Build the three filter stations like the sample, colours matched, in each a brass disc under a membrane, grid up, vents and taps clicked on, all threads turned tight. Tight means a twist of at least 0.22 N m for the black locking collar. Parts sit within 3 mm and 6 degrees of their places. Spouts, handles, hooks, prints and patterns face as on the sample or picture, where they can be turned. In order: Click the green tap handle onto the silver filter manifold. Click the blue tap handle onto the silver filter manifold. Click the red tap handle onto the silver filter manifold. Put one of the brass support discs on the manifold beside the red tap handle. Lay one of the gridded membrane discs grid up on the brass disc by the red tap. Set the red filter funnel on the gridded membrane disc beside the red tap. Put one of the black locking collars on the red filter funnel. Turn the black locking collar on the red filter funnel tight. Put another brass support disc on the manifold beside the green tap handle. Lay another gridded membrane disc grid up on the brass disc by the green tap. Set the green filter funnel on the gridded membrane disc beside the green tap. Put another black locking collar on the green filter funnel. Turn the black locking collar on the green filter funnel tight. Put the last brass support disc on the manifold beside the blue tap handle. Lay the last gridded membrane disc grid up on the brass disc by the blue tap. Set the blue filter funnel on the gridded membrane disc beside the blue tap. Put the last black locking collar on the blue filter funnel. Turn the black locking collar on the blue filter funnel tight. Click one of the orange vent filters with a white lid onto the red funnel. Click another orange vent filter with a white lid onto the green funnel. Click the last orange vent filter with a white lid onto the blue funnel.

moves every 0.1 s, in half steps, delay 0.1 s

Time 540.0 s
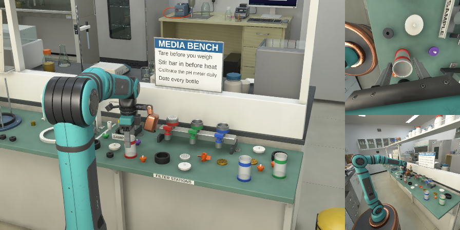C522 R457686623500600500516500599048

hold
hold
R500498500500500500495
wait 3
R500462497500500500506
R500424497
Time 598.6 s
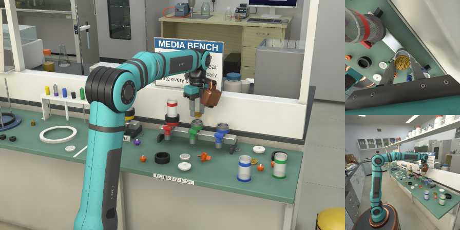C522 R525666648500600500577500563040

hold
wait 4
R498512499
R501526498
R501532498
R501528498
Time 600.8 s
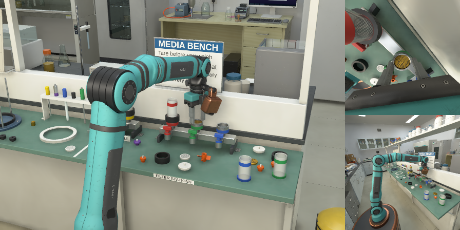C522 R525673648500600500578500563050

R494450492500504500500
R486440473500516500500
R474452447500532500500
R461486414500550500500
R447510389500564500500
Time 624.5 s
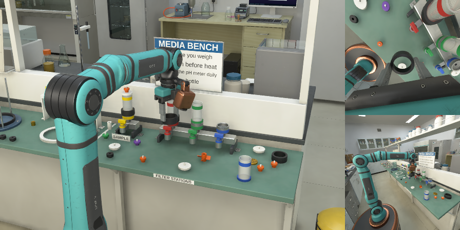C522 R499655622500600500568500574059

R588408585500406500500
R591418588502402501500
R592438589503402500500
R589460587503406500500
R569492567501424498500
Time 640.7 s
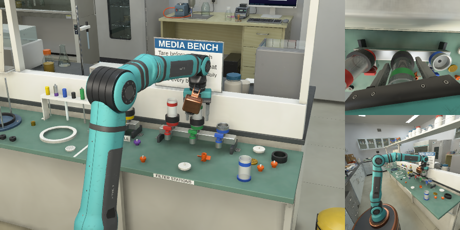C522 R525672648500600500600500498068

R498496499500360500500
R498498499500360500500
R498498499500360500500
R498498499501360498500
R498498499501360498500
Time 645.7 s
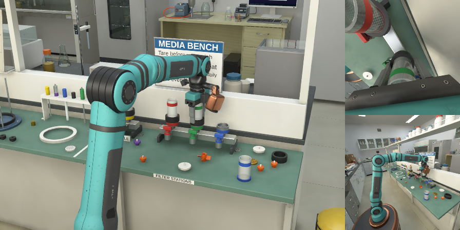C522 R525672648500600500569500572059

R500498500500640500500
R500496500500632500500
R500496500500594500500
R500496500500550500500
hold
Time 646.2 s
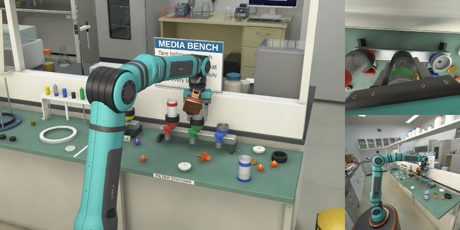C522 R525672648500600500599500485059

hold
hold
R500496500500454500510
R500496500500408500509
R500498500500372500500
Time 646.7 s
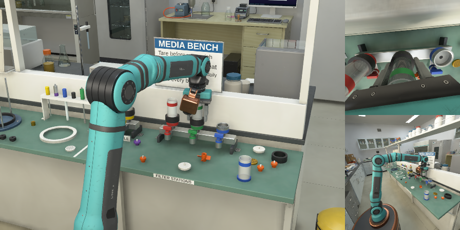C522 R525672648500600500598500482068

R498498499500362500500
R498498499500362500500
R497496497500360500500
R497496497500360500500
R497496497501360498500
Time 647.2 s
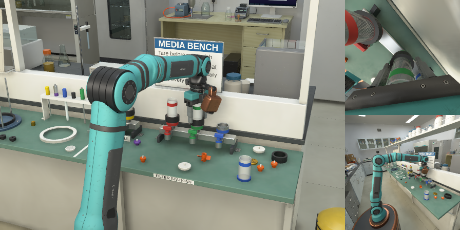C522 R525672648500600500571500571068

R498498499501362498500
R498498499501368498500
R498498499500406500500
R498498499500450500500
hold
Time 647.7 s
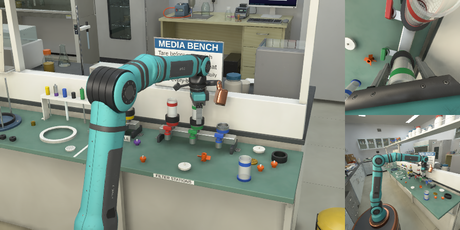C522 R525672648500600500483500599068

hold
hold
R500496497500546500460
R498496499500590500460
R498498499500626500460
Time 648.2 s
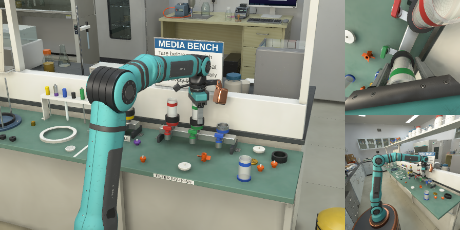C522 R525672648500600500480500598059

R498498499500636500490
R498498499500640500490
R498498499500640500490
R498496499500640500500
R498496499500640500500
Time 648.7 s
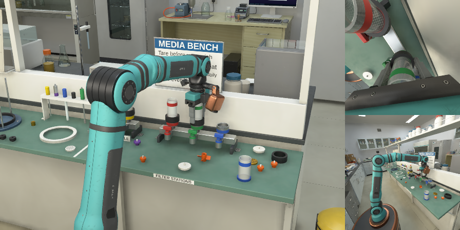C522 R525672648500600500569500572059

R500496500500640500500
R500496500500632500500
R500496500500594500500
R500496500500550500500
hold
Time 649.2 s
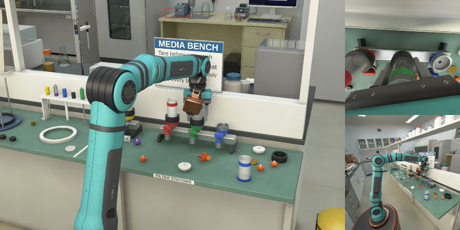C522 R525672648500600500599500485059

hold
hold
R500496500500454500510
R500496500500408500509
R500496500500372500500
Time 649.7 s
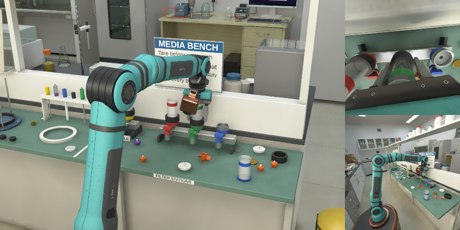C522 R525672648500600500598500482068

R498498499500362500500
R497498497500362500500
R497498497501362498500
R498496499501360498500
R498496499501360498500
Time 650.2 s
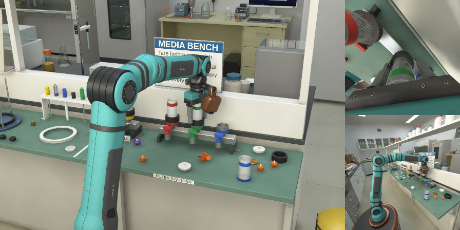C522 R525672648500600500571501570068

R498496499500360500500
R498498499500368500500
R498498499500406500500
hold
hold
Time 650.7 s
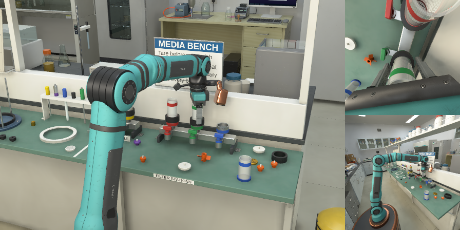C522 R525672648500600500483500599068

hold
hold
R500496497500544500460
R500496497500590500460
R498496499500626500460
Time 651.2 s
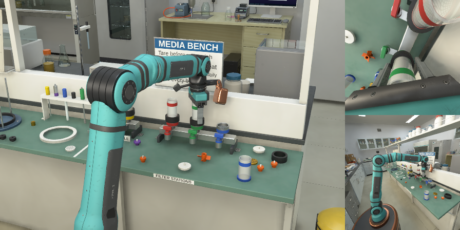C522 R525672648500600500480500598059

R498496499500638500490
R498496499500640500490
R498496499500640500490
R498496499500640500500
R498496499500638500500
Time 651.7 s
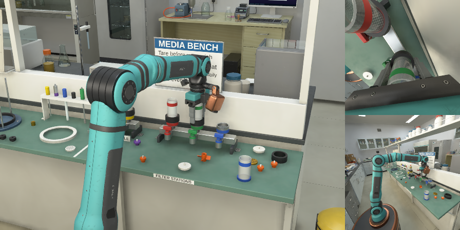C522 R525672648500600500569500572059

R500496500500638500500
R500496500500632500500
R500496500500594500500
R500496500500552500500
hold
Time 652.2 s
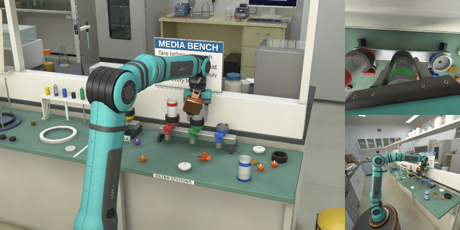C522 R525672648500600500599500485059

hold
hold
hold
R500496500500454500510
R500496500500408500500
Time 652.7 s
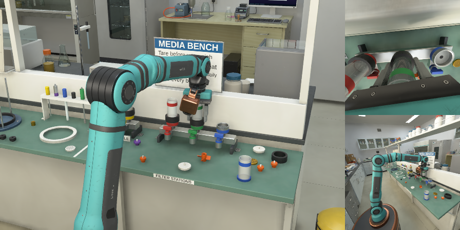C522 R525672648500600500597500478059

R500496500500372500500
R498498499500362500500
R497498497501360498500
R497498497501360498500
R497496497501360498500
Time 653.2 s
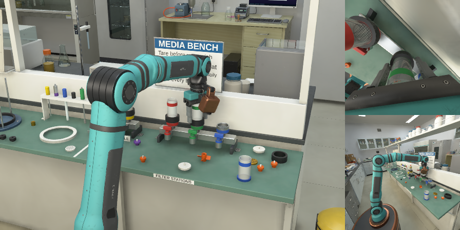C522 R525672648499600500578500563069

R500496497501360498500
R500498497500360500500
R500498497500368500500
R498498499500406500500
hold
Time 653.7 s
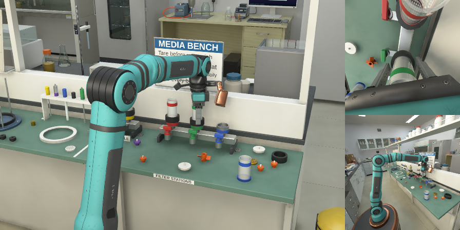C522 R525672648499600500489500599069

R498496499501484498500
hold
hold
R498498499
R498498499500526500460
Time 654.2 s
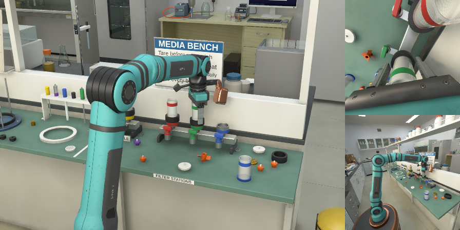C522 R525672648500600500476500597069

R498498499500568500460
R498498499500608500460
R500498497500630500490
R498498499500638500490
R498498499500640500490
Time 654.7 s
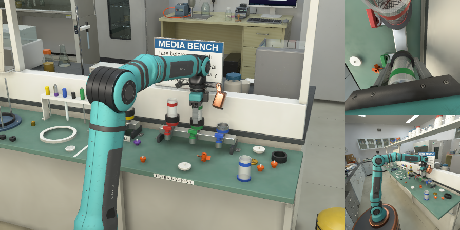C522 R525672648500600500535500594059

R498498499500640500500
R498498499500640500500
R498498499500640500500
R498498499500640500500
R498498499500614500500
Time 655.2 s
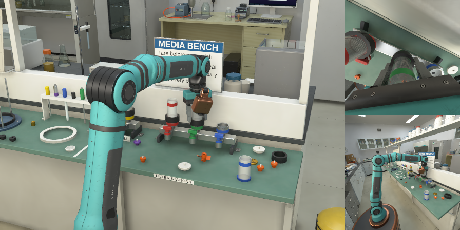C522 R525672648500600500598500519059

R500498497500572500500
hold
hold
hold
hold
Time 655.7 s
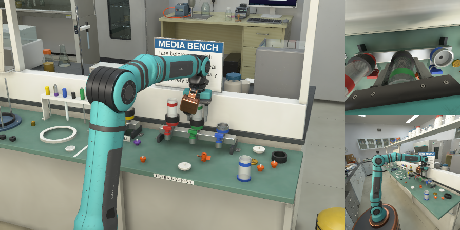C522 R525672648500600500598500478059

R500498500500454500510
R500498500500410500509
R498498499500372500500
R498498499500364500500
R497496497500360500500
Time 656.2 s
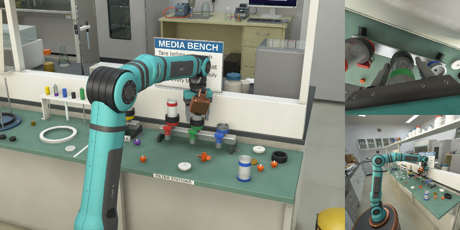C522 R525672648500600500596500527068

R498496499500360500500
R498498499500360500500
R498498499500362500500
R498498499501362498500
R498496499501368498500
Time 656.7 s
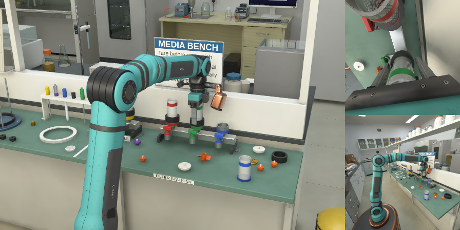C522 R525672648500600499528501596068

R498496499501406498500
R498498499500448500500
hold
hold
hold
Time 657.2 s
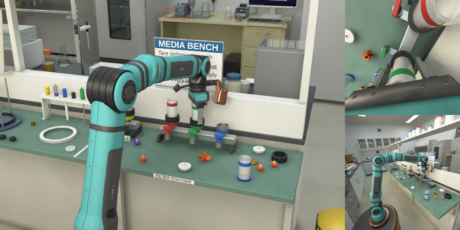C522 R525672648500600500475500597068

hold
R498496499500548500460
R498496499500594500460
R498498499500630500460
R498498499500640500490
R498498499500642500490
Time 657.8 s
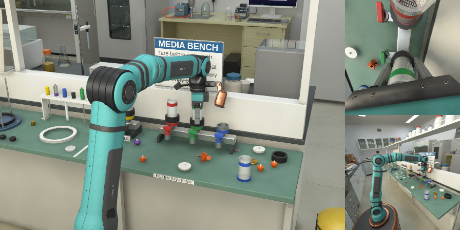C522 R525672648500600500516500599059

R498498499500642500490
R498498499500644500500
R498498499500646500500
R498498499500620500500
R498498499500580500500
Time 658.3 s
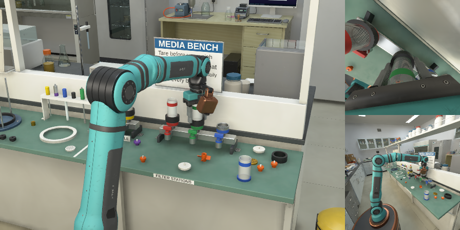C522 R525672648500600500592500540060

R498496499500542500500
R498496499500522500500
R498496499500518500500
R498496499500516500500
R498496499500516500500
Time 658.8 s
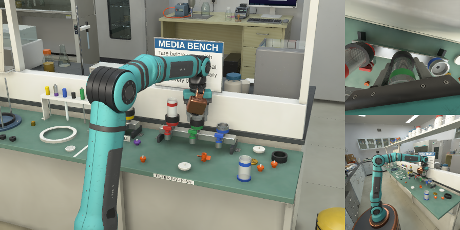C522 R525672648500600500600500506059

R498496499500516500500
R498496499500516500500
R498496499500516500500
R498496499500514500500
R498496499500514500500
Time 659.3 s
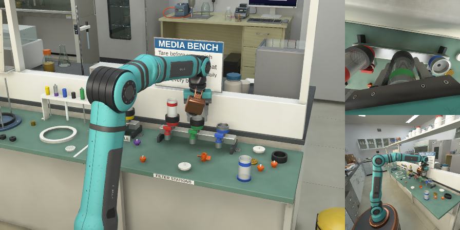C522 R525672648500600500600500500059

R498496499500514500500
R498496499500516500500
R498496499500516500500
R498496499500516500500
R498496499500516500500
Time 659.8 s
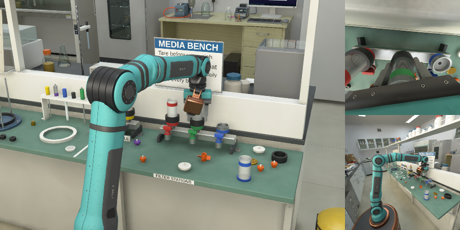C522 R525672648500600500600500494059

R498496499501516498500
R498496499501516498500
R498496499500516500500
R498496499500516500500
R498496499500516500500
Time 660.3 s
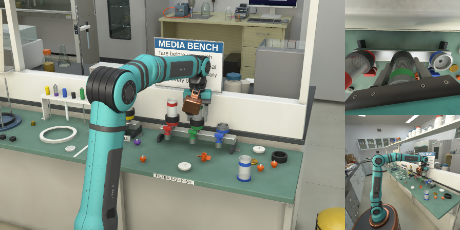C522 R525672648500600500599500487059

R498496499500516500500
R498496499500516500500
hold
hold
hold
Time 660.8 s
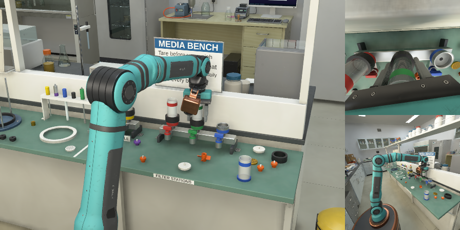C522 R525672648500600500598500482059

hold
R498496499500506500511
hold
R498498499
hold
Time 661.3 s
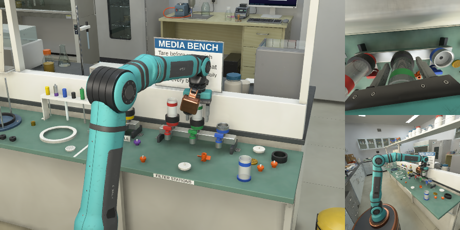C522 R525672648500600500598500479070

hold
hold
R498466499
R498430499
R498386499
R500360497
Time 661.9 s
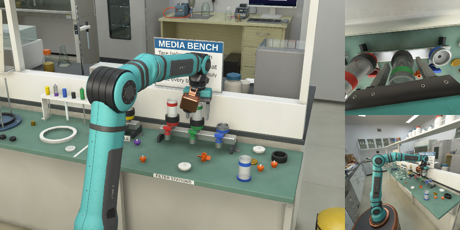C522 R525668648500600500598500478070

R501350496501498498500
R506356492500494500500
R521392478500482500500
R541438464500466500500
R566494444500446500500
